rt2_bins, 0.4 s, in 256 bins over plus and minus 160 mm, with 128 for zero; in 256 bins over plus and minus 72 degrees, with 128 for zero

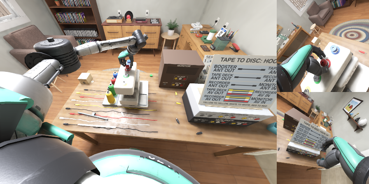R 315 -398 544, 14 -1 -99, 99 0 14, 44, tips 16 17 125, 24 76 125, 6 76 125, -10 40 66, -21 39 59. L 585 291 265, 0 0 -100, -19 -98 0, 34, tips 15 -22 124, 24 -71 125, 7 -71 125, -10 -41 66, -21 -39 59. Base. Head 20 48. Camera 94 27 643, 59 23 -77, 34 -94 -2

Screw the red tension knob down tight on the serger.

0 128 128 128 128 128 128 138 128 128 128 128 128 128 128 128 128 128 128 128 128 128 128 128 128 128 129 128 140 204 128 125 128 128 132 128 128 131 128 128 128 128 128 128 128 128 128 128 128 128
